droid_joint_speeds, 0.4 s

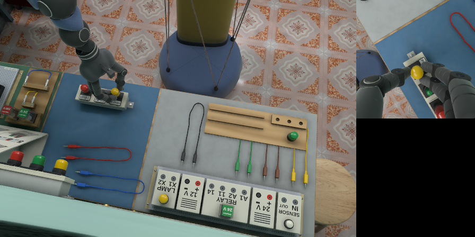R joints 127 60 -129 131 -60 6 -162, 612 -295 89, 15 20 -97, 77 -64 -1, 17, tips 0 -20 177, 15 20 178, -15 19 178. Torso joints 573. Base. Camera 1008 -26 949, -34 -5 -94, -9 100 -2

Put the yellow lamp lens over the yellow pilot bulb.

[-0.02, -0.02, 0.00, 0.00, 0.00, -0.02, 0.00, 0.99, 0.000, 0.000, 0.000, 0.000, 0.000, 0.000, 0.000, 0.000, 0.000, 0.000, 0.000, 0.000, 0.000]
